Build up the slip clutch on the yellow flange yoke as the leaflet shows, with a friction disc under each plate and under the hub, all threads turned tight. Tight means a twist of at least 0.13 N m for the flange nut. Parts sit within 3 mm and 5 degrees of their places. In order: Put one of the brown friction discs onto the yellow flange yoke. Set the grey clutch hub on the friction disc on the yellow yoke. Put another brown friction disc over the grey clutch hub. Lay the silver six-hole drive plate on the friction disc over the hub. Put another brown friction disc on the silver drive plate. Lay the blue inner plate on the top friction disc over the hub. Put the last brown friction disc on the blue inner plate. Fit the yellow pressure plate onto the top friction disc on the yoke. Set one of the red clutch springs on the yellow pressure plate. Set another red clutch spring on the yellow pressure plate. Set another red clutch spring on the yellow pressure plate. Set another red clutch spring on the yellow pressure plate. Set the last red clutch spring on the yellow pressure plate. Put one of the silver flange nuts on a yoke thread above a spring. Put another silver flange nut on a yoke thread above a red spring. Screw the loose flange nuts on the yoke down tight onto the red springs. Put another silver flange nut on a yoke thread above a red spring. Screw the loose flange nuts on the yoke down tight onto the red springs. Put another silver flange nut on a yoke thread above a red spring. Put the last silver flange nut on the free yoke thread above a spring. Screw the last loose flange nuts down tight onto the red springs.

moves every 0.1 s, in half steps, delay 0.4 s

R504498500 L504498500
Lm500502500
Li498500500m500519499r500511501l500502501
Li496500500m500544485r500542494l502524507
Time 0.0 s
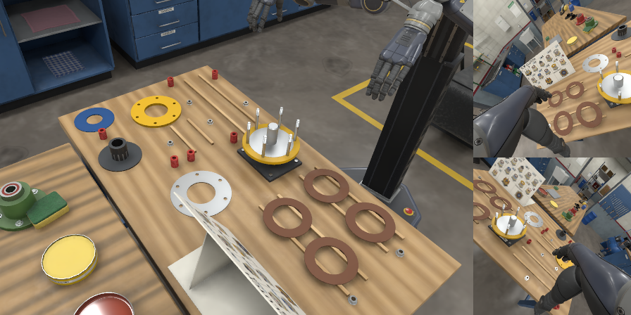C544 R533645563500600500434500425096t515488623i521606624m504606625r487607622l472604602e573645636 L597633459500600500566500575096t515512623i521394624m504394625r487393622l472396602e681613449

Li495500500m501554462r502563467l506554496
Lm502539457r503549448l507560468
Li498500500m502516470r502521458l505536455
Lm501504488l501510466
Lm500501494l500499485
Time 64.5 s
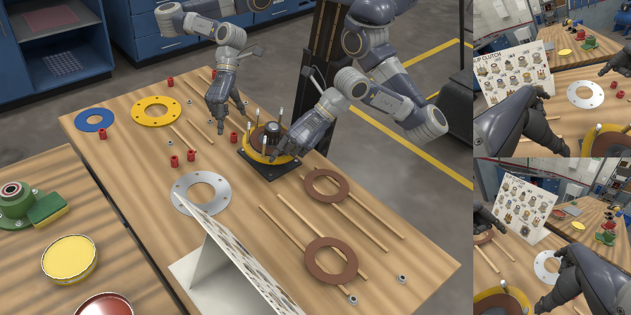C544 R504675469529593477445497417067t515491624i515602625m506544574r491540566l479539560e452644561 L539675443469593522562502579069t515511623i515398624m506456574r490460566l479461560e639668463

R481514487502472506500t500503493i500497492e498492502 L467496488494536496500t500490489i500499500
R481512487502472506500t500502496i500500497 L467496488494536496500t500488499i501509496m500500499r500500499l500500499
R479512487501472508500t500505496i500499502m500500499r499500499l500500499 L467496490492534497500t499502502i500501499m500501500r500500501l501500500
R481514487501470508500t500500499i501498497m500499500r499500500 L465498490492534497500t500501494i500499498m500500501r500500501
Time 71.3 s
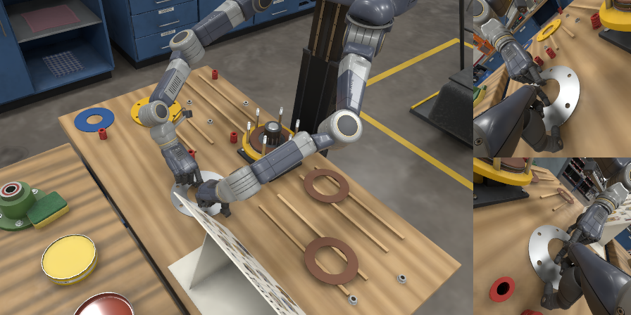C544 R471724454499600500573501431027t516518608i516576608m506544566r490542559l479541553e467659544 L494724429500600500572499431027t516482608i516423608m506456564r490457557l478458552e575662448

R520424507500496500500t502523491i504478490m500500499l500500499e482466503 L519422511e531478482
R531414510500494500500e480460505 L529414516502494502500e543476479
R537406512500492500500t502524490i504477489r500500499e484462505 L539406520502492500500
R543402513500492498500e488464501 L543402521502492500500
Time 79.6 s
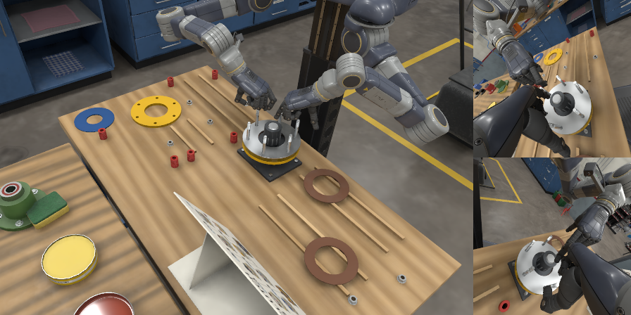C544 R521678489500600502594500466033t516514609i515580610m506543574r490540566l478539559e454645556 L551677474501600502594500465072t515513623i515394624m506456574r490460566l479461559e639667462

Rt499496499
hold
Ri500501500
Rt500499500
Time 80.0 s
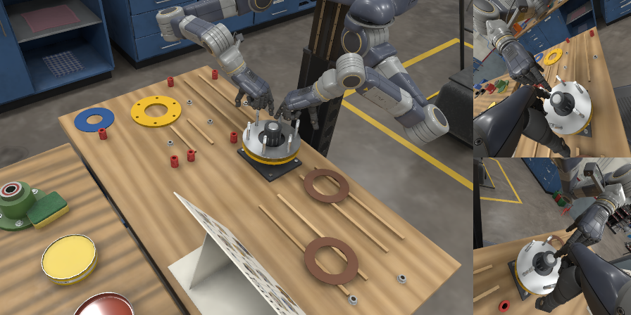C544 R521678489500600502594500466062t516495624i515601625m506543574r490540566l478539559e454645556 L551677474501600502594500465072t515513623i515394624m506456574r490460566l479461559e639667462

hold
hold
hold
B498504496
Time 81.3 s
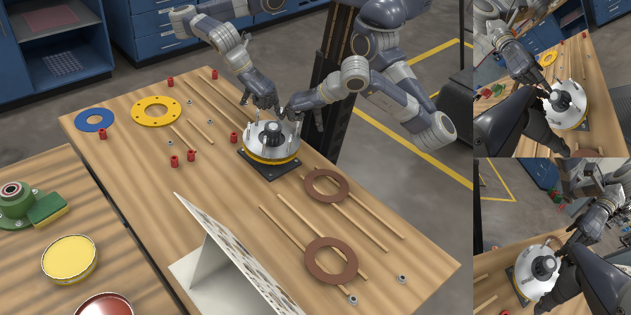C544 R527677489501600502590500457072t515487623i515606624m506543574r490540566l478539559e467645562 L555677472502600502590499457072t515513623i515394624m506456574r490460566l479461559e642667452

B475562436
B474563436
R502498502 B475562437
B476560439
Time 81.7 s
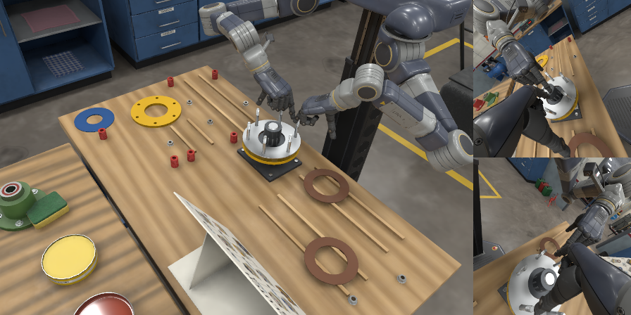C544 R539678488501600501582500443072t515487623i515606624m506543574r490540566l478539559e491645570 L564677467502600501582499443072t515513623i515394624m506456574r490460566l479461559e646667432

B477557442
B478553446
B480548451
B482542457
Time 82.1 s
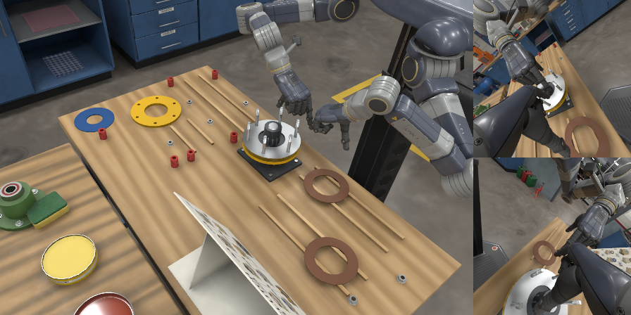C544 R552677483501600501569500428072t515487623i515606624m506543574r490540566l478539559e522645573 L573677457502600501569500428072t515513623i515394624m506456574r490460566l479461559e646667408

B484535464
B488527472
B492519481
B495510489
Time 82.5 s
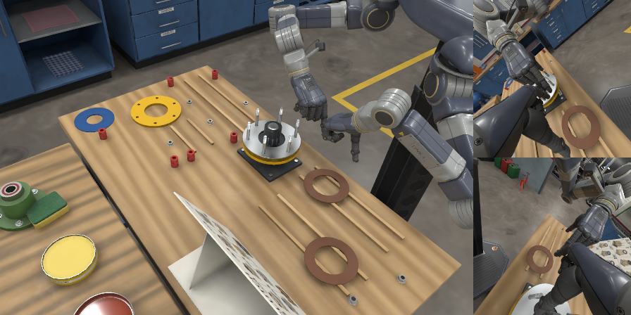C544 R563677477502600501556500417072t515487623i515606624m506543574r490540566l478539559e548645571 L579677448502600501556500417072t515513623i515394624m506456574r490460566l479461559e643667387

hold
hold
hold
hold
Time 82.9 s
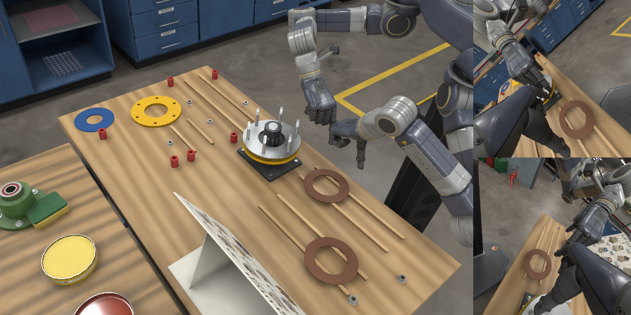C544 R568677474502600501549500413072t515487623i515606624m506543574r490540566l478539559e562645569 L582677443502600501549500413072t515513623i515394624m506456574r490460566l479461559e639667377

hold
hold
hold
hold
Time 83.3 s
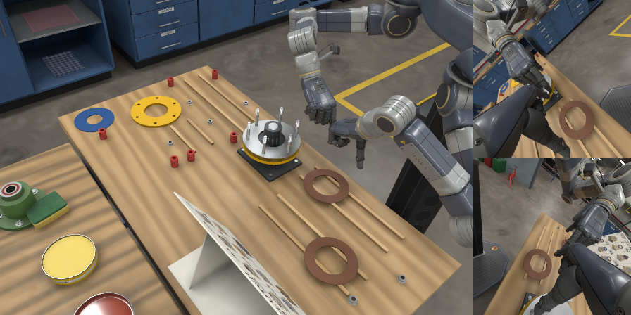C544 R568678475502600501548500412072t515487623i515606624m506543574r490540566l478539559e563645569 L581677444502600500547499412072t515513623i515394624m506456574r490460566l479461559e639667376

hold
hold
hold
hold
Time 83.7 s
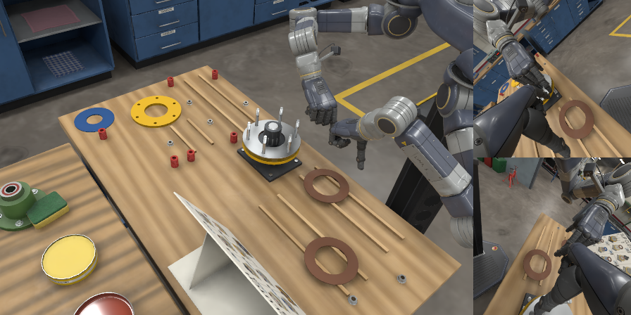C544 R569677474502600501548500412072t515487623i515606624m506543574r490540566l478539559e563645569 L582677443502600501548500412072t515513623i515394624m506456574r490460566l479461559e639667376

R504500498500504500500t500507502i500494502 L502500496500498500500t500491502i500513502
R505500492500510498500t500512502i500488502 L499504488t500486502i500518502
R509500483500518498500t500511501i500488501 L496508476502494498500t500486501i500515501
R511502477502526496500t500511500i500489500 L494512466504492496500i500511500
R510504473502530496500t500509499i500490499 L491514458504490496500i500511500
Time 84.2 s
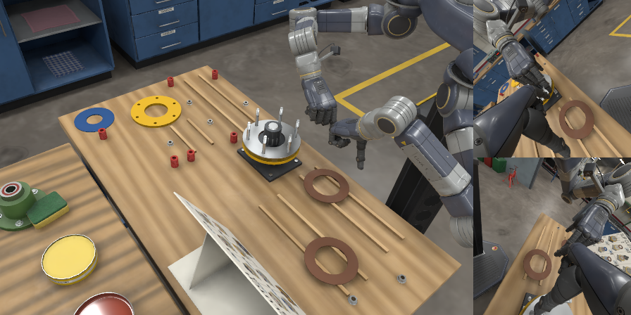C544 R568677474502600501548500412072t515487623i515606624m506543574r490540566l478539559e563645569 L582677443502600501548500412072t515513623i515394624m506456574r490460566l479461559e639667376

R512504469500534496500t500511500i500489500 L489514455504490496500t500496499i500511500
R512502469500536496500t500512500i500488500e493486488 L489514453504490494500t500491500i500511500
R512502469500536496500t500511500i500488500 L491516452504488494500t500490500i500512500
R512504469500534494500t500510500i500488500 L491516454504488496500t500491500i500513500e520500505
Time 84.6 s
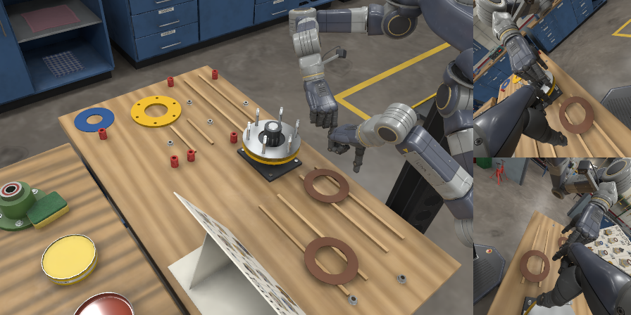C544 R570678470504600501536500407051t515501625i515591626m506543574r490540566l478539559e562645567 L580679438504600502551500414046t515496626i515414626m506456574r490460566l479461559e644669377

R514504469500534494500t500509500i500488500 L491514454504490496500t500491500i500506500
R512504471500536496500t500509500i500489500 L489514455504490496500t500490500i500506500
R512504471498536496500t500510500i500494500 L489516455504490496500t500488500
R512502471498536494500t500504499i500495499 L491516454504490496500t500491499i500502499
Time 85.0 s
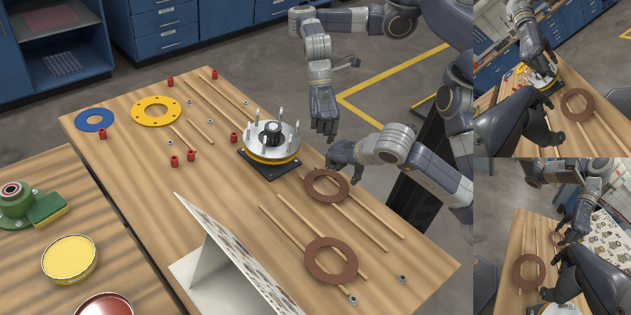C544 R572679463508600500510499401029t515515625i515576625m506543574r490540566l478539559e561643565 L578683427508599506558500419031t515489625i515428626m506456574r490460566l479461559e649671379

R514502471498536494500t501515495i503483494m500500498r500501498l501500499 L491516454504488498500t500490498i501510497m500500499r500500499l500499500
R514504471498536496500t500501499i500498499m500501500r500500501l501500500e494492464 L491514454504488498500t500497500i499500500m499500500r500500501
R512504471498536496500t500510497i501492497m500500499r500500499l500500499e495496460 L489514455504490496500t500495499i500504499m500500499r500501500
R512504471496536496500t501516494i502487494m500500497r500500497l500500497e497500458 L489514453504490496500t501486496i502511496m500500497r500500497l501500498
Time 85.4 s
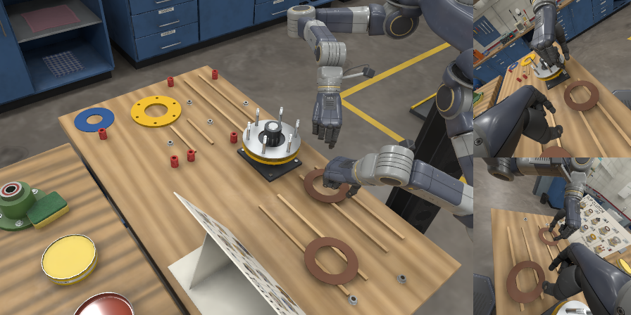C544 R574680456511599497483499401012t515526625i515563626m506543574r490540566l478539559e559641560 L575686417511599511564501424015t515477625i516437626m506456574r490460566l479461559e652671380

R514504471496536496500t502520493i503482492r500500497 L489516455504490496500t500499501i500497501m500500501r500499500l501500501
R514502471496534496500t500493503i499509503m500500502r500500502l500500502 L491516454504490498500i499492502m500500501r500500501
R512502471496534496500t500491503i498513504r500500502l500500502 L491514454504488498500t499506502e498492494
R512504471496536496500r500500502 L491514454504488496500e495490492
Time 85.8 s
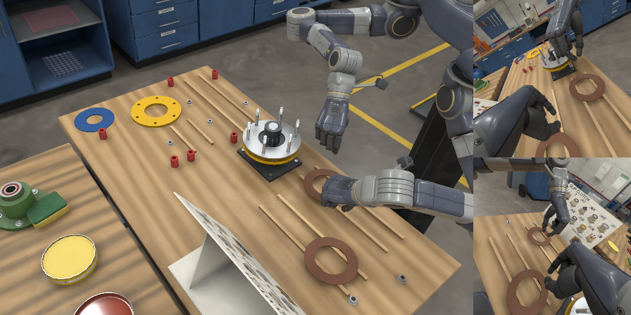C544 R577681449513599493460499408000t516534622i517555623m506544573r490540565l479539559e558640552 L573690408512598515570502429005t515469624i516442625m506456574r490460566l478461559e653671380

R514504471496536496500i498505502r500500501l500500501 L491516454504490496500e490492493
R514504471496536496500 L491516454506490498500e488494493
R514504471496536498500t500500501i499500500 L489514455506490498500e488492493
R514504471496534498500 L489514453504490498500
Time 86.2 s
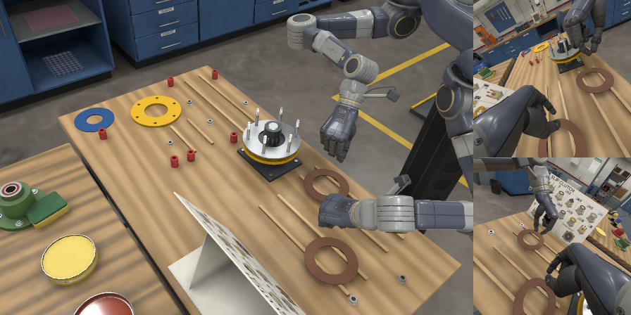C544 R579682441513598485435497424000t516536623i518557624m506544573r490540565l478539558e558641541 L570694396514597520577503436005t515467625i516439625m506456574r490460566l479461560e652671380

R514504471496534498500 L491514452504488498500
R516504471496536498500e522504438 L491516454504488498500
R514504471494536498500e526502438 L491514456504490498500
R512508469494534500500e528500440 L491514460504492498500
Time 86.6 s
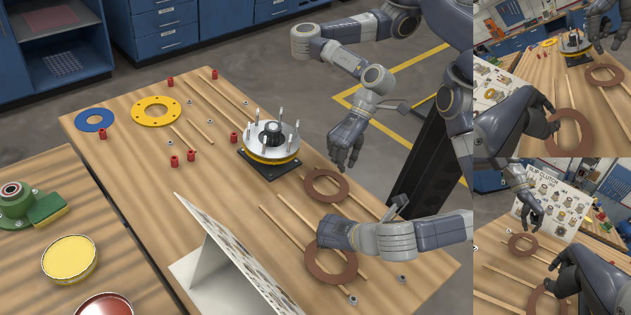C544 R582683434511597479417497445006t515531624i516562626m506544574r490540566l478539559e560643528 L568698385515595526581503442005t515468624i516439625m506456574r490460566l479461560e650669378

R508514469496534500500 L492512464504492498500
R502524468496534500500 L494510474502494500500
R498536468494536500500 L497508486502496500500
R494542468494536500500 L496506496
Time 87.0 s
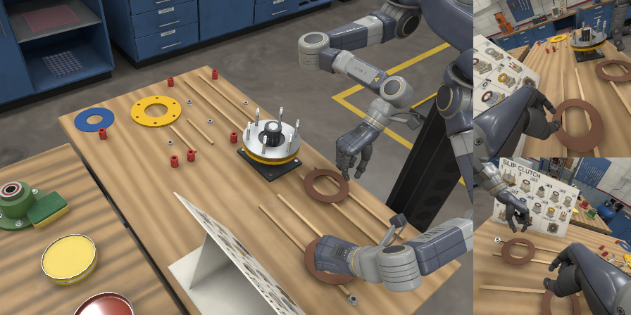C544 R584684427507596474406497466006t515532625i515562625m506544574r490540566l478539559e565644515 L565701376515594530586503448005t515468624i516438625m506456574r490460566l479461560e646667377

R490546469494534502500 L496504498500498500500
R490548467494534502500 L498506498
R490546467494534502500e551510453 L498506500
R492542468496532502500 L498506500
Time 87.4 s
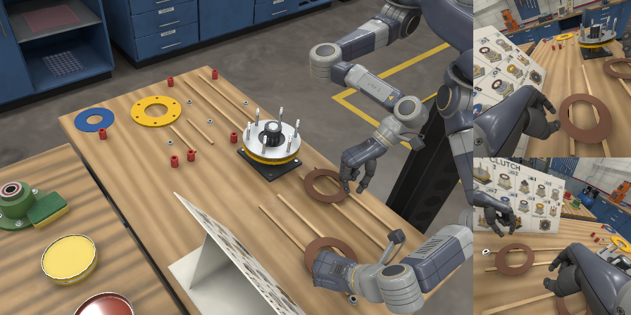C544 R584690419498595469400497496006t515532625i515562625m506544574r490540566l478539559e573647503 L563704368514593534588504453005t515468624i516438625m506456574r490460566l479461560e643666376

R492536472496528502500 L498504500
R495528482496520502500 L500502500500498500500
R497516492498512500500
R500506498498506500500
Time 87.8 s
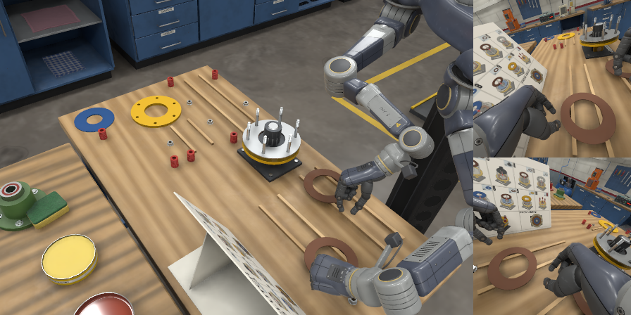C544 R581700411489594467403496523006t515532625i515562625m506544574r490540566l478539559e583651493 L562706368514593535589504454005t515468624i516438625m506456574r490460566l479461560e641666376

R500500502
hold
hold
hold
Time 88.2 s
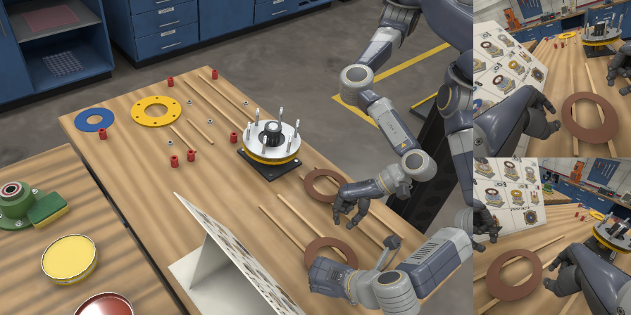C544 R580707406482593467408496538006t515532625i515562625m506544574r490540566l478539559e592652486 L562707367514593535589504455006t515468624i516438625m506456574r490460566l479461560e641666376

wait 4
Ll502504500
hold
L502498504l501504500
Ll501502500
hold
hold
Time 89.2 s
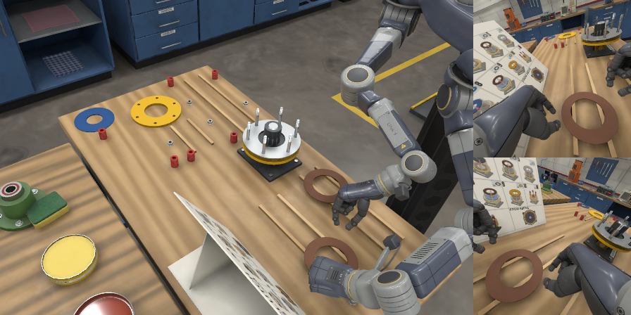C544 R579707405482593467408496539006t515532625i515562625m506544574r490540566l478539559e593652486 L562707367514593535589504455005t515468624i516438625m506456574r490460566l480462560e641666376

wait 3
Rl502496500
hold
Rl502497501
hold
Rl501499501
hold
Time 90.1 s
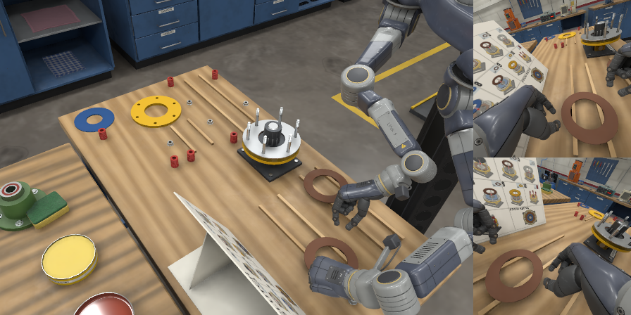C544 R579707405482593467408496539006t515532625i515562625m506544574r490540566l479538560e593652486 L562707367514593535589504455006t515468624i516438625m506456574r490460566l481466560e641666376

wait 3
R502506502 L502504502
R502514500 L502514502
R502524500 L502526502
R504532500 L504534502
R502536502 L504538502
R502534504 L502536502
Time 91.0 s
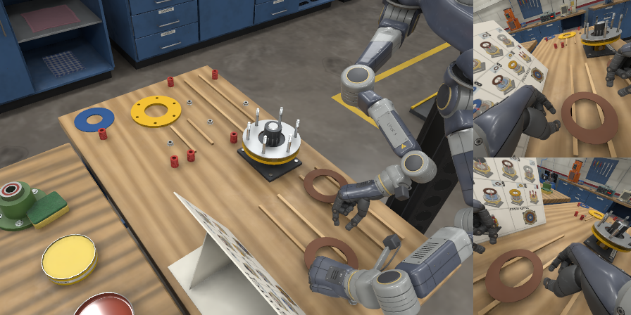C544 R579707405482593467408496539006t515532625i515562625m506544574r490540566l480534561e593652486 L562707367514593535589504455006t515468624i516438625m506456574r490460566l481466560e641666376

R502526504 L502526502500502500500e492500501
R502518502 L502518504
R498510496 L505508508500500500500
R497502492 L507500514
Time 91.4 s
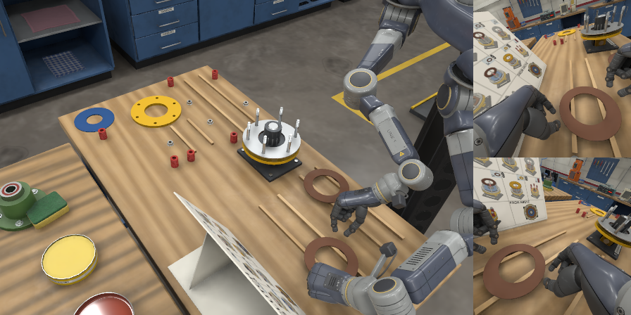C544 R580714405482593467408496539006t515532625i515562625m506544574r490540566l480534561e595655486 L562715367514593535589504455006t515468624i516438625m506456574r490460566l481466560e640669378

R497496490 L509496515
R495496490 L509498515
hold
Ri500499500
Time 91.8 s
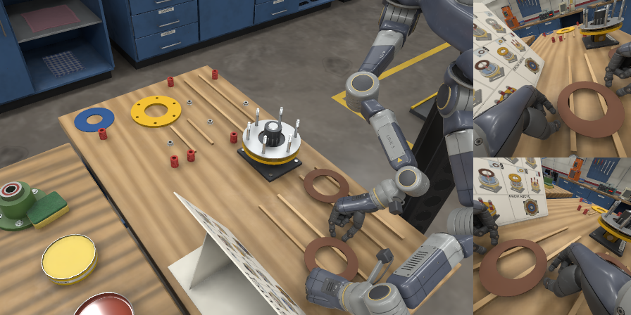C544 R579719404482593467408496539006t515532625i515562625m506544574r490540566l480534561e598657485 L562719368514593535589504454006t515468624i516438625m506456574r490460566l481466560e640670378

R498496496
hold
L505498512
R498490496 L505492512
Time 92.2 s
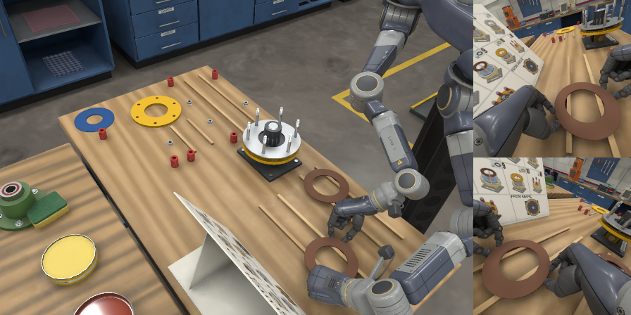C544 R579719403482593468408496539006t514532625i515563626m506544574r490540566l480534561e600657484 L563719369514593535589504455006t514468624i515438625m506456574r490460566l481466560e642671379

R498482496 L505486510
R498472496 L505476510
R498462496 L505466512
R496448500e482474499 L505454514
R493440508498496502500 L501446522502500500500
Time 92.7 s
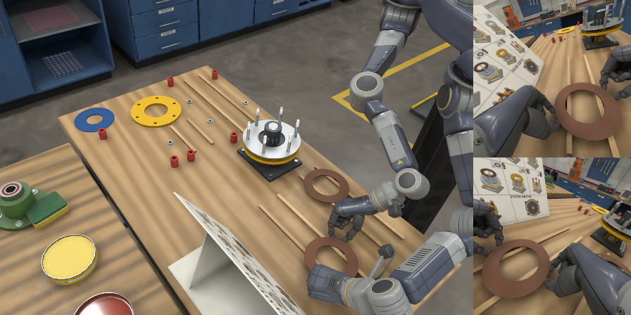C544 R579718403482593468408496539006t513531625i515562626m506544574r490540566l480534561e600656484 L563718369513593535589504455006t514468624i515438625m506456574r490460566l481466560e642671379

R482442531498492500500 L495448542502496500500e514496497
R470448556498490500500 L486452565502492498500e518504503
R459452573498486502500 L481454581502490498500e514510507
R455454581498484502500 L480456589502490500500e511512509
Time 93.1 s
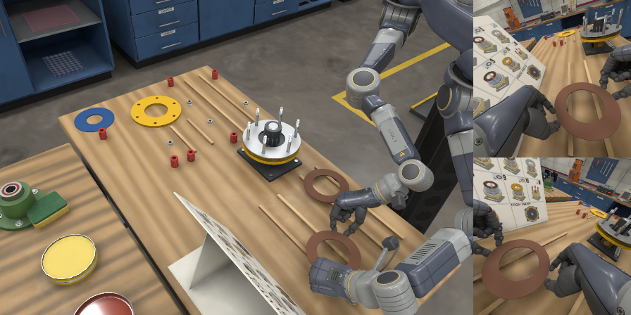C544 R578710404482593468408496539006t513531625i515562626m506544574r490540566l480534561e596653484 L563710369513593535590504456006t514468624i515438625m506456574r490460566l481466560e643669378

R457454583498484500500 L482456591502488500500
R459452583498484500500e436486592 L482456593502488500500
R457452581498486500500e444482594 L480456593502488500500
R457454581500486500500e452482599 L478458594502488500500
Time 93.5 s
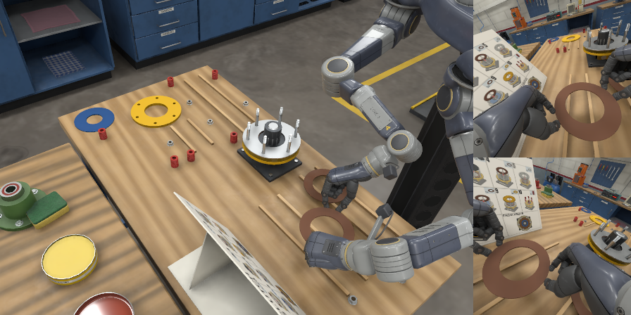C544 R572700417484593466405496531006t514531625i515562626m506544574r490540566l480534561e581652496 L559700382511593535593504463006t514468624i515438625m506456574r490460566l481466560e646670378

R457454583500484500500e462482601 L478458596502488500500
R457454583498484500500e471484608 L480456595502488500500
R459454583498484500500e479482612 L480454595502488500500
R459452581498484500500e489480611 L480454597502488500500
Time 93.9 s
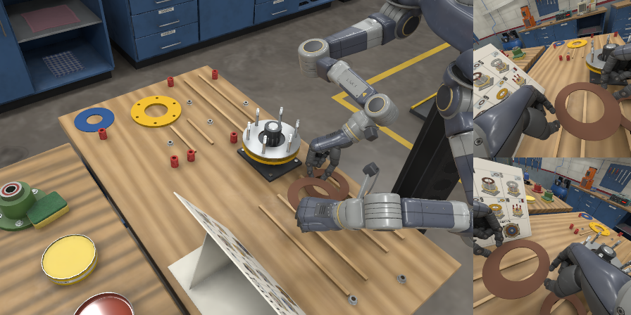C544 R562690436488593464402496522006t514531625i515562626m506544574r490540566l480534561e566649517 L554690399506593536596504473006t514468624i515438625m506456574r490460566l481466560e647671380

R459452581498484502500e499482612 L480454597502488500500
R459454581498484502500e509484616 L480456597502488500500
R459458583498482500500e522484617 L480460599502488500500
R461464585498482500500 L480464601502488500500
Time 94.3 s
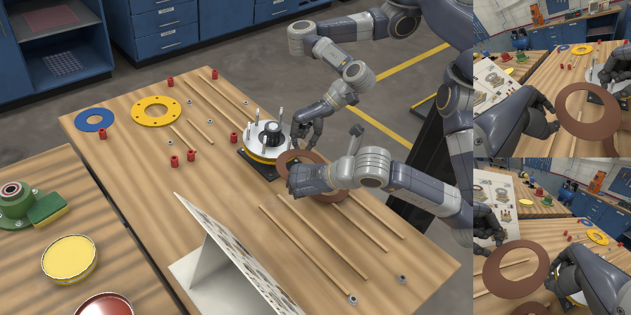C544 R553681455493593464401496511006t514531625i515562626m506544574r490540566l480534561e559646541 L548681418503593537599504484006t514468624i515438625m506456574r490460566l481466560e642669378

R464480589498482500500 L483480607502488500500
R468498590498482500500 L487498609502488502500
R471510584498484500500e564518594 L491512605502488502500e422494531
R477518574498484500500e561514576 L494520593502488500500e428498535
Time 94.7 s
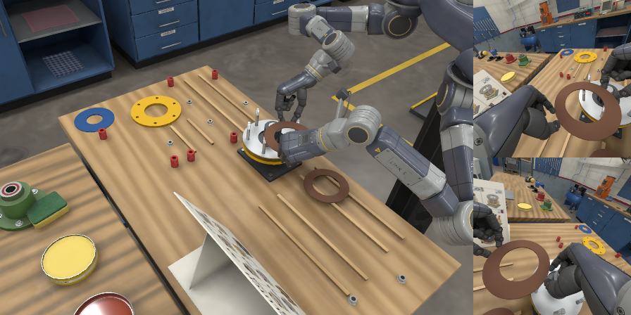C544 R543672474496593463400496500006t513531625i515562626m506544574r490540566l480534561e561642566 L543672436499593537600503495006t514468624i515438625m506456574r490460566l481466560e629664376

R485520551498488500500 L497522570502492500500e448504531
R496520526498492500500 L499522546
R502520506 L502520524502500502500
R506518494 L505518514
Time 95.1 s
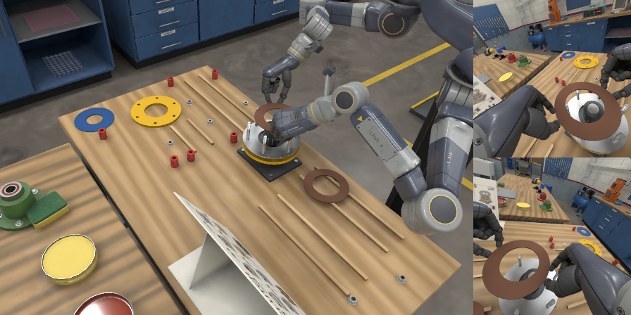C544 R535673494501593463401496489006t513531625i515562626m506544574r490540566l480534561e574645590 L539672456495593537600503506006t514468624i515438625m506456574r490460566l481466560e611661380

R507510492 L505510510
hold
hold
hold
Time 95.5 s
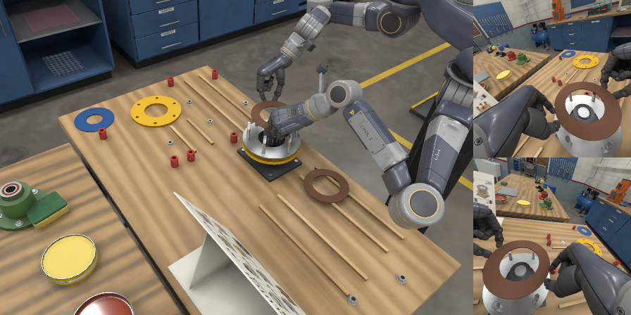C544 R533677501502593462401496485006t513531625i515562626m506544574r490540566l480534561e582648598 L538677463493593536599503510006t514468624i515438625m506456574r490460566l481466560e605662384

R507504492 L505504510500502498500
R507510492498498498500 L505508510
R507514492 L505510510500502498500
R509514491496498498500 L505512510
R509516491 L505516510
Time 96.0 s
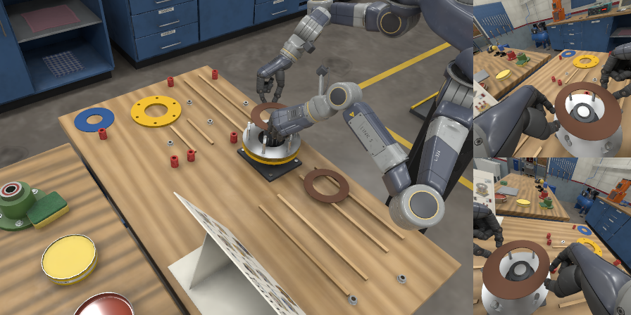C544 R533678501502593463401496485006t513531625i515562626m506544574r490540566l480534561e582649598 L538678463493593536599504510006t514468624i515438625m506456574r490460566l481466560e606663385

R507518492498496498500 L505518510
R507518492 L505518510
R507518492 L503520510
R507524492 L503526510
